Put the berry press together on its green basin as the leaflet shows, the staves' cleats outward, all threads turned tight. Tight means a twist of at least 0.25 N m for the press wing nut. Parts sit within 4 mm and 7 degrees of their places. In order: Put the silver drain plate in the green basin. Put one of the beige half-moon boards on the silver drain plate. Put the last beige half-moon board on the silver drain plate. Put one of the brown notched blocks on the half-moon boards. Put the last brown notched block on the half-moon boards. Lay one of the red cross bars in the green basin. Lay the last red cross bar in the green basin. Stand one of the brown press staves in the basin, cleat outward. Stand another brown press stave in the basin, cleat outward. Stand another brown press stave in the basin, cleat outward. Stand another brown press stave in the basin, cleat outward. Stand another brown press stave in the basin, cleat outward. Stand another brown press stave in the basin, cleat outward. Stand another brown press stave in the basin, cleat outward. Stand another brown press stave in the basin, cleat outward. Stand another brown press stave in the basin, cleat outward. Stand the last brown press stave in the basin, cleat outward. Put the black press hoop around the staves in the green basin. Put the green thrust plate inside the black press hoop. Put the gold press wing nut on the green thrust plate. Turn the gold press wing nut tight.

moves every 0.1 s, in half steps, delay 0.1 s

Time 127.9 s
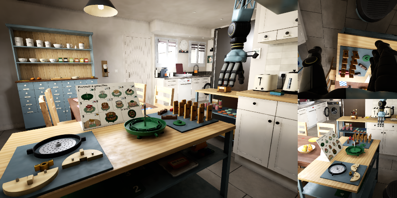C512 R623522462500600500419500442152t500408676i530590678m500590678r470590678e620343423

hold
Ri500503499r500503499
Ri500513494r500513494
Ri500520490r500520490
Ri500528483r500528483
Ri500522485r500522485
Ri500512490r500512490
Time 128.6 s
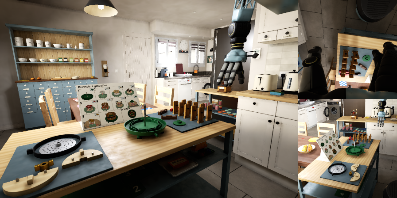C512 R623522462500600500419500442152t500407676i530615665m500590678r470615665e620343423

Ri500506494r500506494
Ri500504496r500504496
Ri500505495r500505495
R486496497500498500500t500504500m500497500
R464490492500496500500t500507500m500493500
R431482484500490500500t500510500m500490500
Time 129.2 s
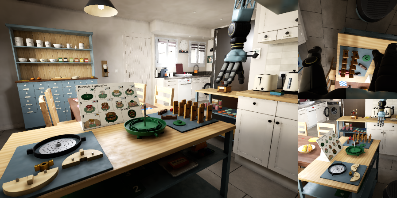C512 R623522462500600500419500441152t500408676i530620661m500589678r470620661e620343423

R402476475500486500500t500511500m500490500
R383472472500484500500t500510499m500490499
R373468471500484500500t500508499m500490499
R367468468498482499500t500506499m500490499
R367468468498482499500t500506500m500490500
